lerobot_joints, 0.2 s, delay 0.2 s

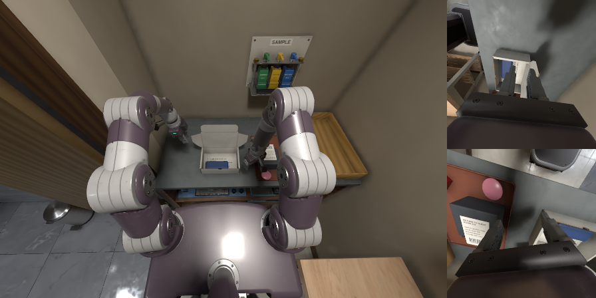R joints -5 32 25 113 -23 8 3, 394 -173 975, 6 -5 -100, -41 91 -7, 78. L joints 6 22 42 69 16 49 -108, 504 189 1074, 2 -20 -98, 100 -2 2, 26. Torso joints 843. Base. Camera 14 -1 1706, 55 -1 -83, -2 -100 0
{"right_j1.pos": -4.7, "right_j2.pos": 31.8, "right_j3.pos": 25.0, "right_j4.pos": 112.8, "right_j5.pos": -23.1, "right_j6.pos": 7.5, "right_j7.pos": 3.0, "right_grip.pos": 83, "left_j1.pos": 5.8, "left_j2.pos": 22.2, "left_j3.pos": 41.5, "left_j4.pos": 68.9, "left_j5.pos": 15.5, "left_j6.pos": 48.5, "left_j7.pos": -107.6, "left_grip.pos": 28, "t1.pos": 842.6, "forward.pos": 0.0, "left.pos": 0.0, "turn_left.pos": 0.0}

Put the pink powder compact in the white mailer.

{"right_j1.pos": 10.8, "right_j2.pos": 11.0, "right_j3.pos": 63.8, "right_j4.pos": 93.2, "right_j5.pos": -49.9, "right_j6.pos": 5.0, "right_j7.pos": 38.5, "right_grip.pos": 83, "left_j1.pos": 5.8, "left_j2.pos": 22.4, "left_j3.pos": 41.4, "left_j4.pos": 68.8, "left_j5.pos": 15.4, "left_j6.pos": 48.6, "left_j7.pos": -107.5, "left_grip.pos": 28, "t1.pos": 842.5, "forward.pos": 0.0, "left.pos": -0.1, "turn_left.pos": 0.0}
